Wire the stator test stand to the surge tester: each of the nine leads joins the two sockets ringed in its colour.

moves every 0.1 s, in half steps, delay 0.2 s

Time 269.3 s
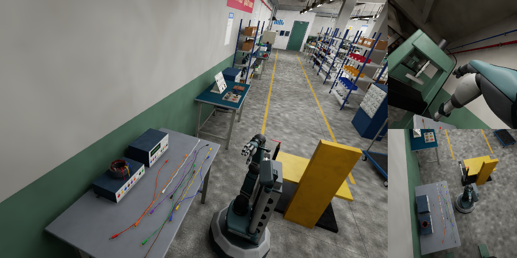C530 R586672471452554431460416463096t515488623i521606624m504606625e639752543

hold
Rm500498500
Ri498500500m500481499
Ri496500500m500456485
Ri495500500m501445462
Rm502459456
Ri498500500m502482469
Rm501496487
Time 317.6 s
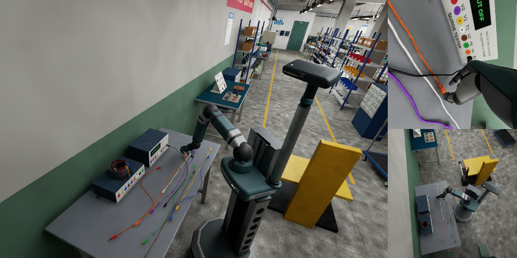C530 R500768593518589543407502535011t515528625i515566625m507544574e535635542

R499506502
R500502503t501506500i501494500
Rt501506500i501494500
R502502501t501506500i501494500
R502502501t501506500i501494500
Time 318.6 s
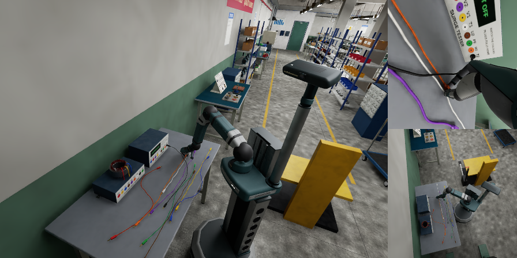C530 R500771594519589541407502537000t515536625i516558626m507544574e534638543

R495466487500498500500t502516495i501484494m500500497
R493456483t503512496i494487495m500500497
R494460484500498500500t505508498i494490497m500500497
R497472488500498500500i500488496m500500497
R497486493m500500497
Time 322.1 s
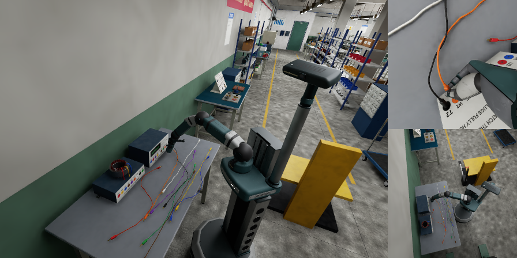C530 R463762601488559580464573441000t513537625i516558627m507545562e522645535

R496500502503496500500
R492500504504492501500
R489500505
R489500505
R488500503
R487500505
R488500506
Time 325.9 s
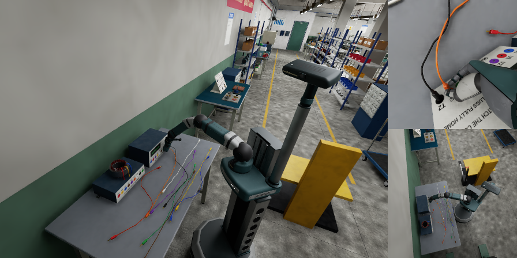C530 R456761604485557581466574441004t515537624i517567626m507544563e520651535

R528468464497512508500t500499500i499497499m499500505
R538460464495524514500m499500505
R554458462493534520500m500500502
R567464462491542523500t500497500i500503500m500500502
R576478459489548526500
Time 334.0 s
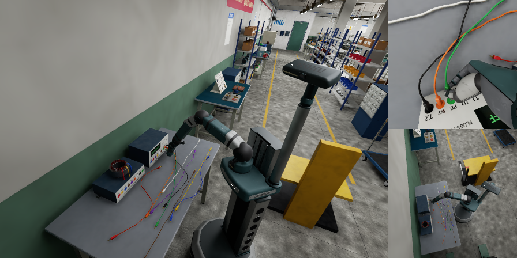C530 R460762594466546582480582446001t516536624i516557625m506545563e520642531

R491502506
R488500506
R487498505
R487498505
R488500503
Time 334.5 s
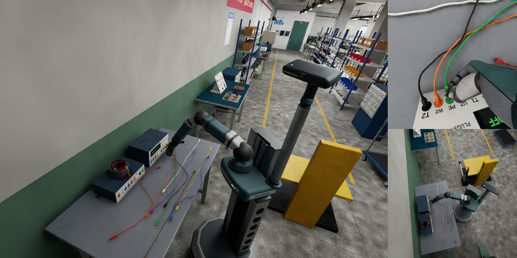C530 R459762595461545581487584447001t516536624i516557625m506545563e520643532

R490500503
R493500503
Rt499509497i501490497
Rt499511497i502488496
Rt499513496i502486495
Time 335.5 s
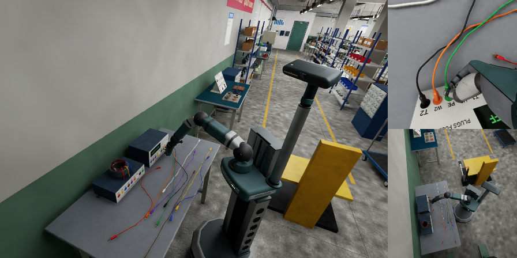C530 R456762595461545581487584447000t516536624i516557626m506545563e519645532

R487498505i511455466
R485498507i511454465m500500499
R487498508
R483498510t505542472
R480498510
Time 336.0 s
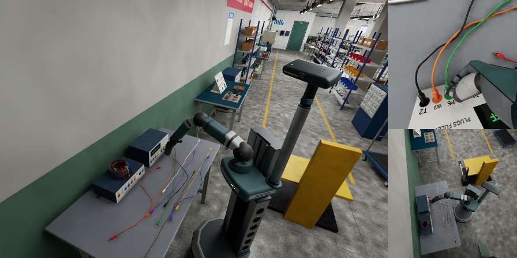C530 R455762596461545580487584447000t517539623i516558626m507545564e519646532

R477498511t504540474i512450464
R476498513t504541472i511451465
R476496513
R476496513
R479496512
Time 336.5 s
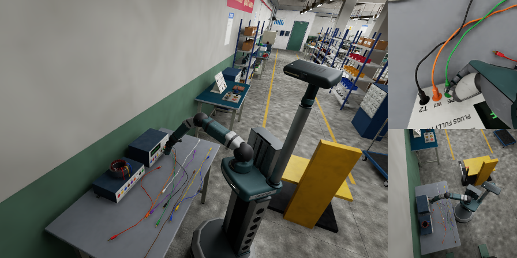C530 R454761597462546580488583446000t520542622i516560626m507545563e519647532

Rt501537474i512448464
R481498509
hold
hold
R487500505t499520490i505469487
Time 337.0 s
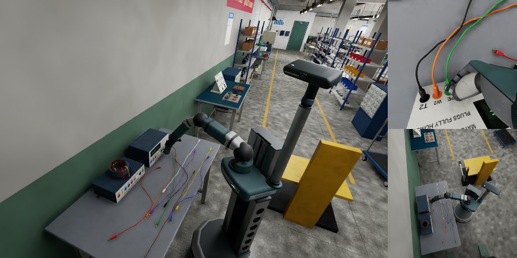C530 R453761597462546580488583446000t523546620i515563626m507545563e519647532

R489500505t499500500i500499500
R493500503t500498500i500502500
R499500502t499497500i499504500
R515500493t499497499i499503499
R528500488500502500500t499498500
R537504487i499500500
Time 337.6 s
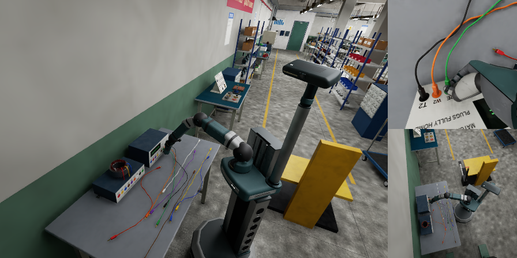C530 R452761597461545580487584447000t523542621i516566627m507545563e519646532

R535510488503500500500t493494504i501492499m500499512
R525508493503498500500
R514502498t494497502i501492499
R504498501t497502501i500495500
Rt499504500i500496500
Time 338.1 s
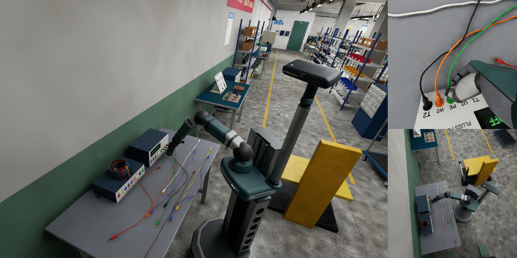C530 R460762595461544581487584448001t518536624i516562625m507543572e520642532

R499498502t500504500i501495500
R497498500t500505500i501495500
R493498503t500504500i501495500
R490498503t500504500i501494499
R484498508t500506500i501493499
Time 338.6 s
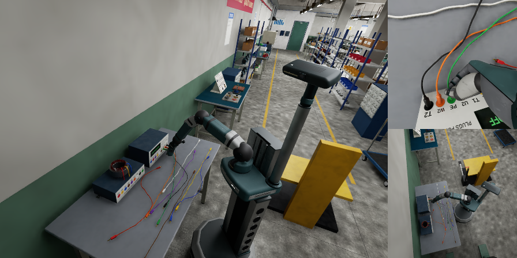C530 R460761595461544581488584448000t515539624i516556626m507544575e521642532

R477498511t499504500i500496499
R471496513t500514495i502484494m500500498
R467496516t502525488i505471487m500500497
R467498516502500501500t503532482i507463480m500500497
R476500513i507465481m500500497
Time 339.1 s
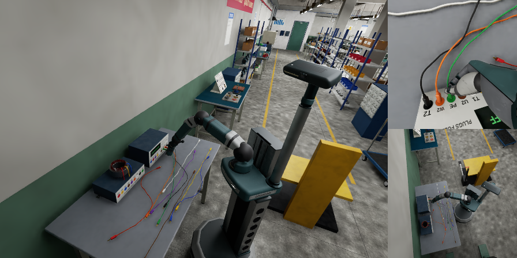C530 R459761596462545580488584447000t517543625i517556627m507544574e520643532

Rt500529484m500500497
Rm500500497
Rm500500497
Rm500500497
Rt498529485i506467482
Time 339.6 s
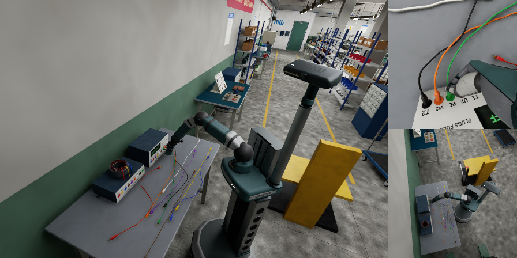C530 R457762596462546580489584446000t521545624i517553626m507544569e520645532

R486498510t497519490i504476488m500500501
R493498507t495500498i500495497m500499505
R497498505t494486500i498509499m500499507
R500498503t494484501i498511499m500500506
R502496497t495484501i499512499m500500502
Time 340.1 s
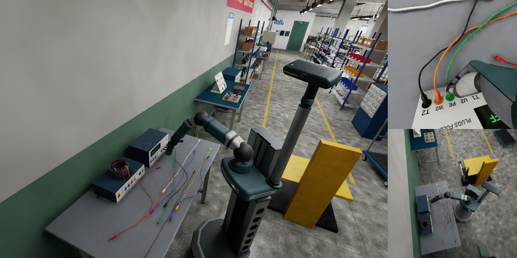C530 R457761596462546580488584447000t521544624i517553626m507544568e520644532

R507494487t499493500i499510500m500501501
R517488476t500499500i499508501
R528480461498504503500i499507501
R536466450494514508500i499503501
R532454449490524515500t500501500i500497500
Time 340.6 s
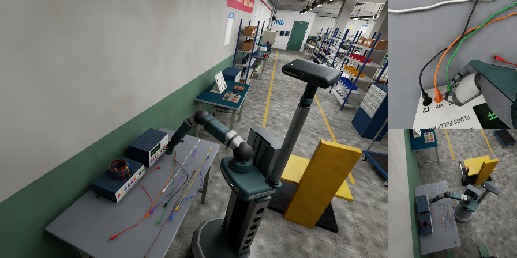C530 R459760595461544581487584448011t515528624i515565625m507544574e521641531

R516458430483532520500
R498466407480536525500t500497500i500499500
R475478387475536529500i500501500
R459490375471536531500
R450498371468536531500
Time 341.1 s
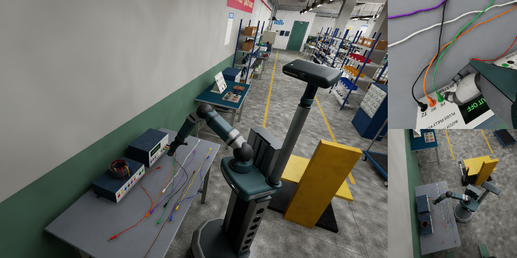C530 R465750578472548583464575444011t515529624i515566625m507544574e523626523

R448498370466534530500
R447498368465534529500
R448498367460532528500
R448500367459532527500
R449498368457532526500
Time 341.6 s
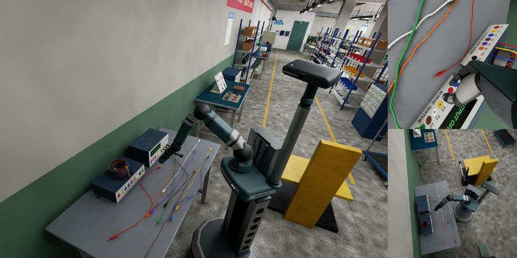C530 R454749546482565574430545444014t515526624i515567625m507544574e517621508

R449498368455532525500
R449498368452532522500
R450500371452532519500
R450500371450530518500
R453500373448530517500
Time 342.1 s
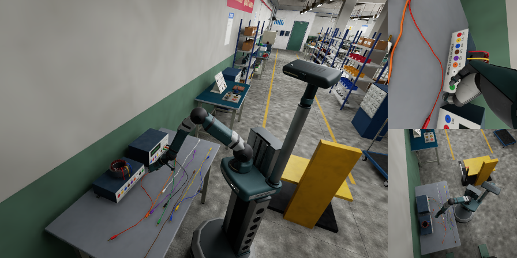C530 R442750513484585550410508458014t515526624i515567625m507544574e512621494

R455500374448530514500
R454500376446530513500
R455502377446528510500
R457502378446528510500
R456502380445526508500
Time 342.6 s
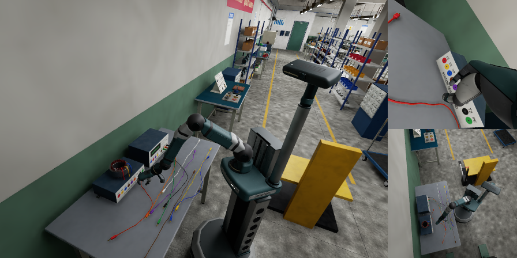C530 R430750480481597512403482486014t515526624i515567625m507544574e508625480

R457504381444526506500
R459506382443526504500
R459508385444526502500
R458510387443524501500
R462520392444522499500
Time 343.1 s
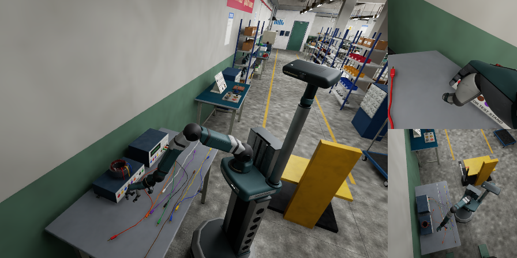C530 R419751448474592471404479519014t515526624i515567625m507544574e505634468

R466532400448522497500
R472544419455518497500
R481550437462514498500
R489544460476510500500
R495532477486504500500
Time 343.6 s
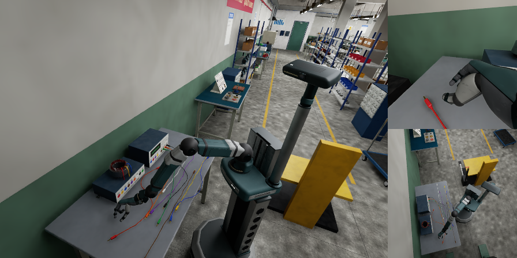C530 R409757421467572439410496544014t515526624i515567625m507544574e502650456

R496516492
hold
R499500502500500500500
hold
hold
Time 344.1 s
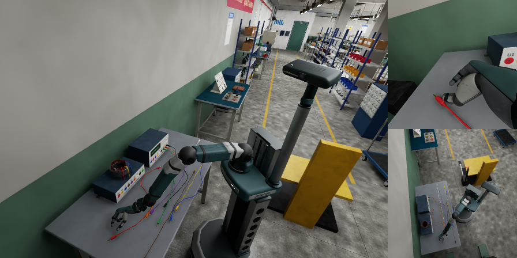C530 R408763414464564432412502548014t515526624i515567625m507544574e501660453

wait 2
R503506492t500503500i500498500
R503510482500498500500t501508498i501493498m500500498
R503518472500496500500t500504499i500497499m499500500
R502524467500494500500t500499501i500501501
R504530471
R502530480500496500500t500497501
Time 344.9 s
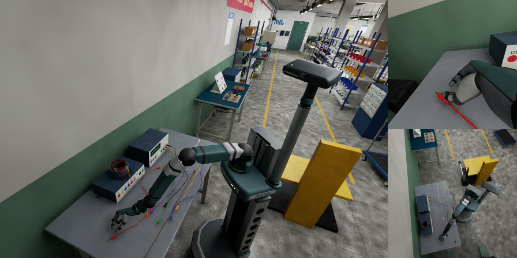C530 R408765411465564431412502547006t516532623i516562624m506544573e502662452

R500524490t500499500
R500516497503498500500t500502500i500498500
R497506498517490493500t500506499i500494499
R495498497533482484500t500504500i500496500
R493496495542474483500t500506498i500492498m500500499
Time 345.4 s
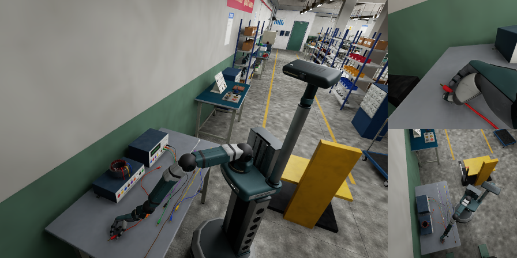C530 R408772407467564431410502544011t515528625i516565626m506544574e502669450

R495496497543470484500t500510497i501489497m501500497
R496498495541466487500t500503499i500496499
R496496492540464489500i500499500m500500497
R496498492539462494500m500500497
R496498495532466496500t500501500m500500498
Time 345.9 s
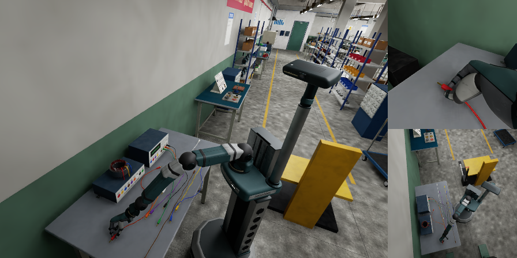C530 R408772406490587452403502523001t516535623i516558625m507544572e502667450

R500500500506494499500m500500501
R502502504478524504500t500499500i500501500
R504504508460540508500i500502500
R506504509457540509500
R505504506471526506500
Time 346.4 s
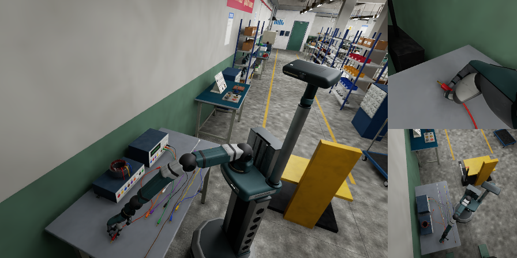C530 R408771406498593463401502511003t516533624i516558625m506544571e502668449

hold
R499502502
R500502503498502499500t500503501i500498501m500499503
Rt499503501
R500502500500500500500t499504500i500497500
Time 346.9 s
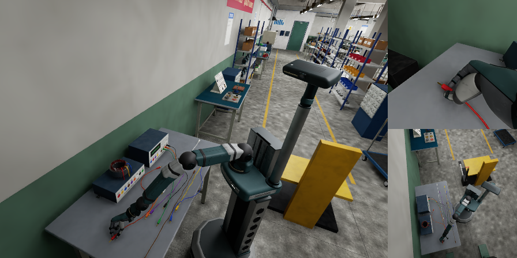C530 R408772407485584447404502529004t516533624i516560625m506544571e502666450

R500502497i500497499
Rt500510496i501491496m500500498
R500502497t501515494i502485494m500500497
Rt501516494i503485494m500500497
R499492502t501513496i502487496m500500497
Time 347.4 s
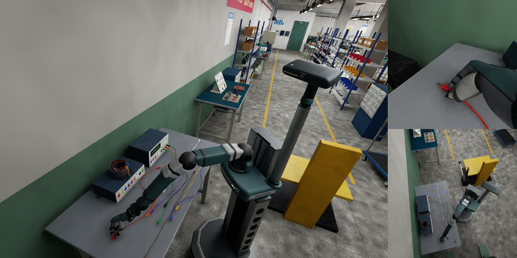C530 R408771407485583447404502529001t516535624i516558625m506543574e502666450

R503480507t500507498i501492498m500500497
R503464512500502500500t501505499i501494498m500500497
R506456516m500500497
R504460515500502500500t501506498m500500497
R503472512t501507498m500500497
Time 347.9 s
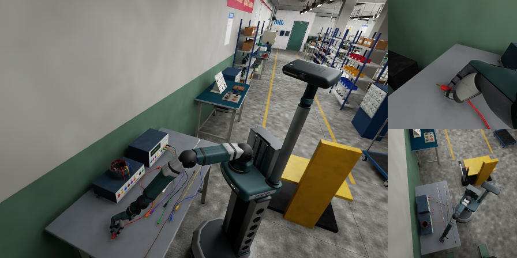C530 R409768408485583447405502530000t515535624i516557625m507543569e502662450

R501484506
Rm500501498
R500500500
hold
R500500503498502499500
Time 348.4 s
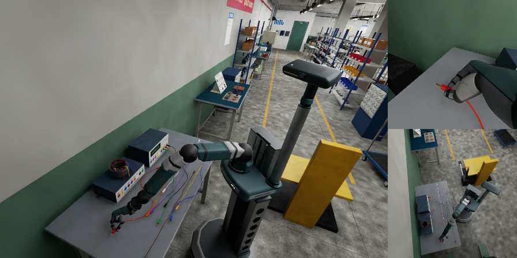C530 R409762410485583447405502531001t515535624i516558625m507544565e503655451

R501490508493508495500
R503480517487516493500
R506468533478528489500
R509460549472538485500
R511464560467544481500
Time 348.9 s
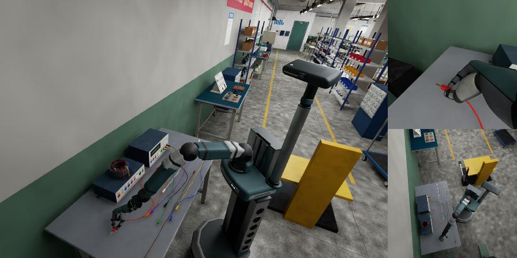C530 R410759412483581443408507538001t515535624i516558625m507545564e503653452

R514474567467548481500t502507498i501493498m500500499
R514486569467548481500i500494498
R515494572467548484500
R515502572467548484500
R516502573467550484500i501494498
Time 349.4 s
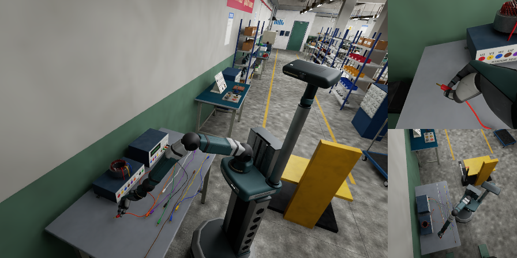C530 R412752428469566431432535564001t516535624i516558625m507545563e504641459

R518504572469550485500
R516504573468550487500
R513504571468552487500
R510508569468552487500i501493498
R501518564469550488500t501509497i501491497
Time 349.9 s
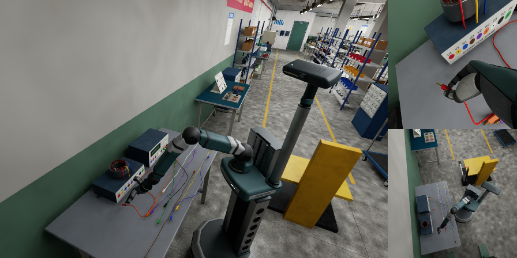C530 R415752446445551433470562572001t516535624i516558625m507545563e504636466

R493528559471550489500t501511496i502489496
R482536546475542490500t501512496i502488495
R474540533480534493500t501513496i502486495
R476534520488522496500t502515495i503485494
R483524513494510498500t502513496i502488496
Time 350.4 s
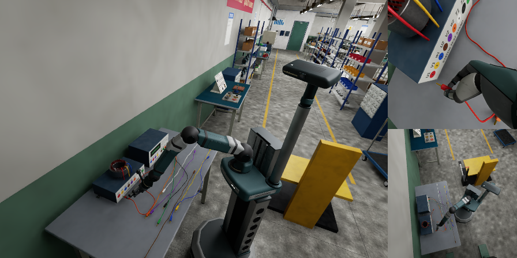C530 R413758460425542449505580559000t516536624i516557625m507545563e502639472

R493510507t502511497i502489496
Rt501505499i500494498m500501499
R499498502500500500500
hold
hold
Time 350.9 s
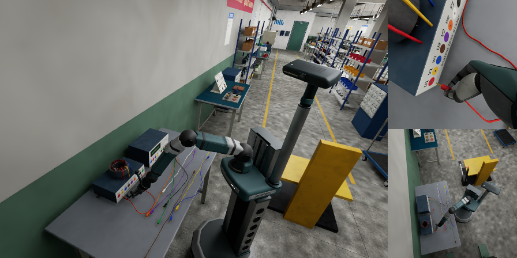C530 R410762463422541453510583555001t516535624i516557625m507545563e500645473

hold
hold
R490500503504494498500
R484500506508490496500
R483500507507492497500
R485500507
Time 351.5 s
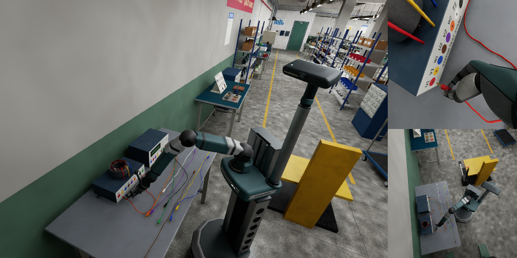C530 R408762463424543452510581557002t516535624i516557625m507546562e500646473

R487500505
R487500505
R489500505
R490500503
R493498503500500500500t501508498i501493498
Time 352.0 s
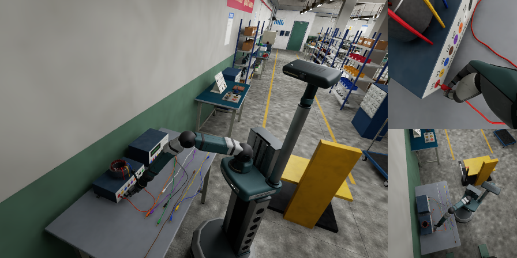C530 R405762464425545451509580559002t516535624i516557625m507546562e499648474

R493500503t501509497i501491497
Rt502511496i502490496
Rt502512496i502488496
Rt503514495i503486495
Rt503515495i503485494
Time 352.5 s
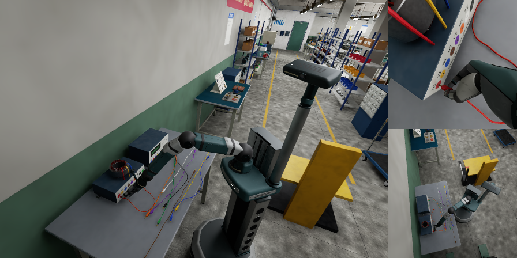C530 R404762465425545451509580560001t515536624i516557625m507546562e499649474

Rt503518493i503482492m500499501
R492498501t504527488i505473486
R488498503t504529487i505472486
R484498506502500501500
R485498507i506472485
